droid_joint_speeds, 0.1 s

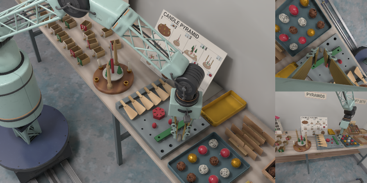R joints 83 52 71 0 58 -109, 142 -945 53, 0 2 -100, -42 91 2, 23. Torso joints 19. Base. Camera -647 -1267 1281, 54 37 -75, 56 -83 -1

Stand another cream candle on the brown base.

[0.00, 0.00, 0.00, 0.00, 0.00, 0.00, 0.87, 0.000, 0.000, 0.000, 0.00]
